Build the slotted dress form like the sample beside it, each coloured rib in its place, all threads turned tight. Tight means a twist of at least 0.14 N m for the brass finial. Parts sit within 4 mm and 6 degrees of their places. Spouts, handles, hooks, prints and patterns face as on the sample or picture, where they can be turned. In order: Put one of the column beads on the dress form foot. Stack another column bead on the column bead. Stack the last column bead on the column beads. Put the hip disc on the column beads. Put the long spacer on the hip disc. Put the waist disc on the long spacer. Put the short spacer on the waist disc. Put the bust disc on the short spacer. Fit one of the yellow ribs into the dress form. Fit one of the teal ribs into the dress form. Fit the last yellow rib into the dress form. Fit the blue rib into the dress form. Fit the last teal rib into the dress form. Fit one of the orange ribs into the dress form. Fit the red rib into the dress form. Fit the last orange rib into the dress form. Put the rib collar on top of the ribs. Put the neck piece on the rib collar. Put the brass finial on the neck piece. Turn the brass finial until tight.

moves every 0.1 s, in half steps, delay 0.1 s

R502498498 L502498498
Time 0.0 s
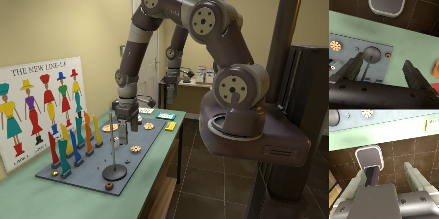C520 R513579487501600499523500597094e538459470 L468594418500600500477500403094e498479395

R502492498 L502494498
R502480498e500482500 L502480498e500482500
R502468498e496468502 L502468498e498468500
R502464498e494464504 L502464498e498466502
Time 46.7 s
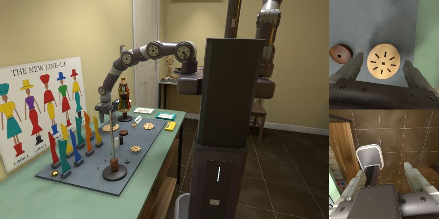C520 R651572559499600499599500490094e638453532 L410642547500600499415500553094e454533535

hold
hold
L498510496
L496522496
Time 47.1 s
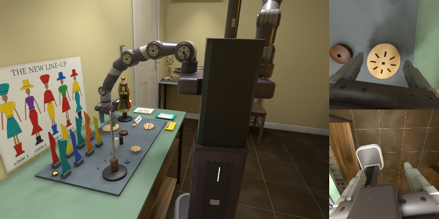C520 R651572559500600499599500490094e638452532 L410642547500600500415500553094e454533534

L496536496
L496540496500498502500
L498536498
L500522500
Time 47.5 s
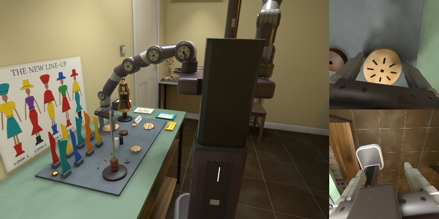C520 R651572560500600499599500490094e638452532 L409650546500600500415500553094e456542533

L502510498
L502502498500500500460
L502498500500500500460
L502498500500500500490
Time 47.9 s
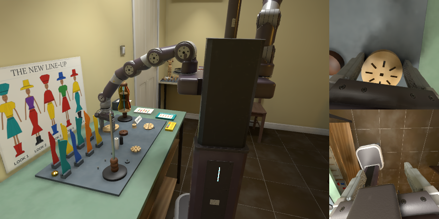C520 R651572559499600499599500490094e638452532 L409652546500600500415500552090e457547533

L502498500500500500490
L500498498500500500490
hold
hold
hold
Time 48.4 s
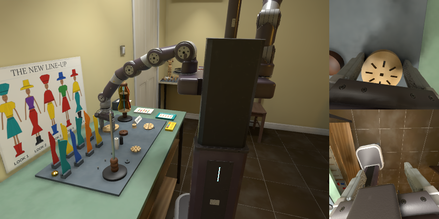C520 R651572559500600499599500490094e638452532 L408652546500600500415500553090e457547533

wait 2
L502488500
L504476500
L512466496
L528462489
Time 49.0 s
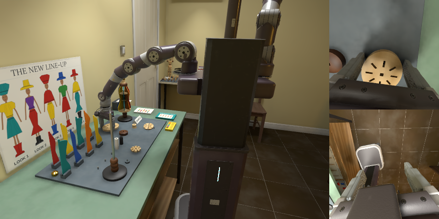C520 R651572560500600499599500490094e638452532 L409650547499600500415500553090e456544533

L549466476
L567474464
L578478449
L580478437
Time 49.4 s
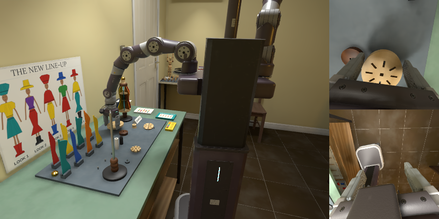C520 R651573560500600499599500490094e638453533 L420644541499600500415499553090e454528533

L583482425
L585488419
L585496421
L585504427
